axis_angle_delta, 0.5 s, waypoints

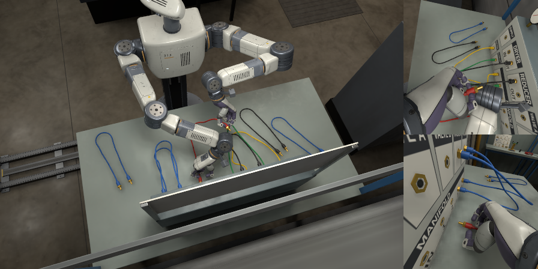R 665 -20 32, 45 -7 -89, -15 -99 0, 14, tips 17 26 106, 17 68 107, 6 43 74, -10 40 66, -22 39 59. L 523 117 216, 71 -31 -63, 12 -83 55, 3, tips 18 -33 107, 18 -57 109, 6 -45 62, -11 -44 55, -22 -42 51. Base. Camera 983 -146 1350, -37 13 -92, 27 96 2

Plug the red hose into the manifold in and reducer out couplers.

right position: 0.6 -1.4 -3.3; rotation: 0.00 -0.01 1.00 1.6; gripper: 1.5; thumb: 0.0 -0.1 0.0; index: 0.0 0.0 0.0; middle: 0.1 0.0 0.0; ring: -0.1 0.0 0.0; little: 0.0 0.0 0.0
left position: 0.0 0.0 0.0; gripper: 0.0; thumb: 0.1 -0.7 -0.4; index: 0.3 1.4 -0.9; middle: 0.0 0.0 0.0; ring: 0.1 -0.1 0.0; little: 0.0 0.0 0.0
